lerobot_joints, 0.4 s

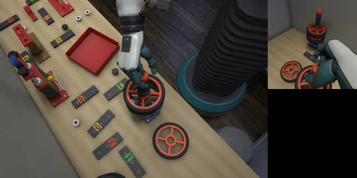R joints 32 55 104 66 -81 41, 535 -398 1146, 14 50 -86, 96 -27 0, 21, tips 15 22 125, 15 72 125, 6 44 74, -10 40 66, -22 39 59. Torso joints 389. Base. Camera 748 -343 1626, -33 -17 -93, -28 96 -8
{"j1.pos": 32.1, "j2.pos": 54.7, "j3.pos": 103.9, "j4.pos": 65.9, "j5.pos": -81.4, "j6.pos": 41.5, "grip.pos": 22, "thumb_x.pos": 14.6, "thumb_y.pos": 22.1, "thumb_z.pos": 124.5, "index_x.pos": 15.2, "index_y.pos": 72.0, "index_z.pos": 125.5, "middle_x.pos": 6.3, "middle_y.pos": 43.7, "middle_z.pos": 73.7, "ring_x.pos": -9.7, "ring_y.pos": 40.3, "ring_z.pos": 66.3, "little_x.pos": -21.6, "little_y.pos": 39.0, "little_z.pos": 59.2, "t1.pos": 388.5, "forward.pos": 0.0, "left.pos": 0.0, "turn_left.pos": 0.0}

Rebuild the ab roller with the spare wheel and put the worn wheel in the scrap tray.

{"j1.pos": 32.7, "j2.pos": 53.8, "j3.pos": 103.4, "j4.pos": 65.2, "j5.pos": -82.1, "j6.pos": 41.0, "grip.pos": 21, "thumb_x.pos": 14.4, "thumb_y.pos": 22.2, "thumb_z.pos": 124.3, "index_x.pos": 14.8, "index_y.pos": 71.1, "index_z.pos": 125.4, "middle_x.pos": 6.2, "middle_y.pos": 43.7, "middle_z.pos": 73.7, "ring_x.pos": -9.8, "ring_y.pos": 40.4, "ring_z.pos": 66.0, "little_x.pos": -21.4, "little_y.pos": 39.0, "little_z.pos": 59.2, "t1.pos": 388.6, "forward.pos": 0.0, "left.pos": 0.2, "turn_left.pos": 0.0}
